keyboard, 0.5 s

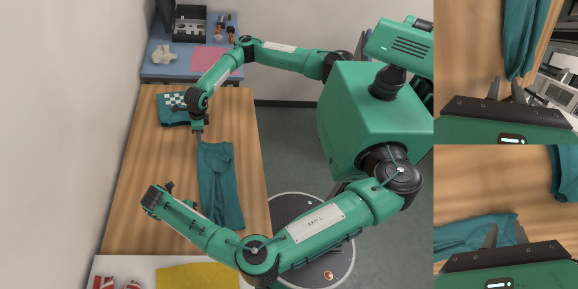R -27 920 831, 7 100 0, -1 0 100, 36. L -11 958 453, 67 74 0, 74 -67 1, 25. Base. Camera 999, 4 76 65, 100 -5 0

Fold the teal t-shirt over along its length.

L> d13 f9 s1 z4
